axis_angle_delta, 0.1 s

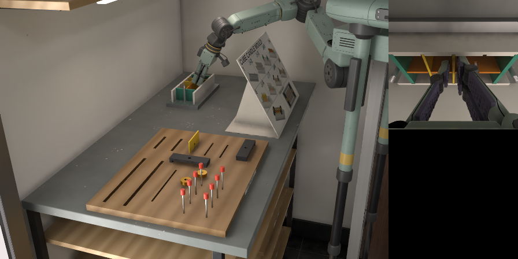R 767 201 75, 39 19 -90, -43 90 0, 12. Base. Camera -560 1443 690, 67 -61 -42, -68 -73 -3

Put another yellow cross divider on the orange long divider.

position: 0.0 0.0 0.6; rotation: -0.86 0.45 0.24 0.1; gripper: 1.2
base: 0.0 0.0 0.0
